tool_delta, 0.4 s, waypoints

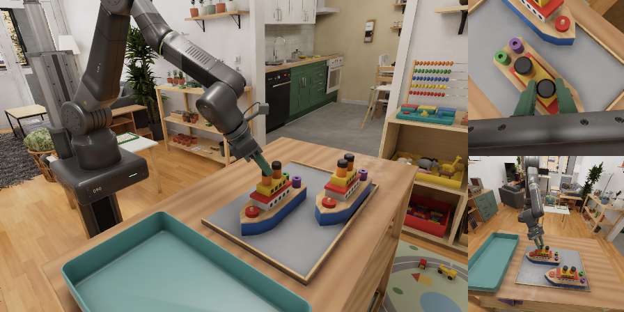R 70 325 639, 54 84 8, 14 0 -99, 26. Base. Camera 1271, -2 41 91, 100 6 0

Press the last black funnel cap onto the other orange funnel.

R495499509499500501474 B500500500
